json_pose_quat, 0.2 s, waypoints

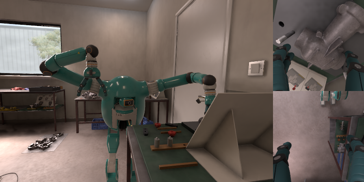R 369 -199 1083, 0 0 -100, 0 100 0, 126, tips 0 -75 146, 12 74 147, -12 74 147. L 482 490 938, 20 5 -98, -55 83 -7, 126, tips 0 74 147, 12 -73 147, -12 -68 148. Base. Camera 1124 -63 1178, -98 15 -10, 15 99 2
{"right": {"position": [0.369, -0.199, 1.083], "rotation": [0.000, 0.000, -1.000, 0.000], "gripper": 0.126, "thumb": [0.000, -0.075, 0.146], "index": [0.012, 0.074, 0.147], "middle": [-0.012, 0.074, 0.147]}, "left": {"position": [0.482, 0.490, 0.938], "rotation": [0.103, -0.288, 0.952, -0.006], "gripper": 0.126, "thumb": [0.000, 0.074, 0.147], "index": [0.012, -0.073, 0.147], "middle": [-0.012, -0.068, 0.148]}, "base": [0.000, 0.000, 0.000]}

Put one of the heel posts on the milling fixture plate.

{"left": {"position": [0.482, 0.491, 0.956], "rotation": [0.103, -0.289, 0.952, -0.006], "thumb": [0.000, 0.073, 0.146], "index": [0.012, -0.074, 0.147], "middle": [-0.012, -0.072, 0.147]}}
